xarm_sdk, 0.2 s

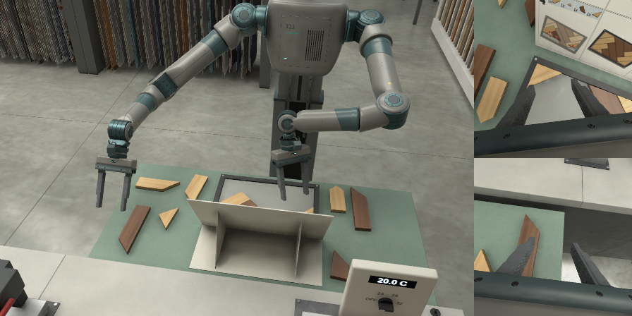R 781 -590 937, 61 -2 -79, -2 -100 1, 76. L 619 23 943, 34 19 -92, 51 -86 1, 76. Base. Camera 1748 7 1953, -78 -13 -61, -17 99 0
right.set_servo_cartesian([781.1, -589.7, 937.3, 179.5, -37.9, -1.0])
right.set_gripper_position(507)
left.set_servo_cartesian([618.9, 23.0, 942.9, 179.5, -22.8, 30.7])
left.set_gripper_position(507)
base.move(0.0, 0.0, 0.0)

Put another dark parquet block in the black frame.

right.set_servo_cartesian([782.4, -533.2, 926.7, 179.7, -37.9, -1.0])
left.set_servo_cartesian([605.8, 96.1, 947.9, 180.2, -24.2, 24.0])
base.move(-0.1, -0.2, 0.0)
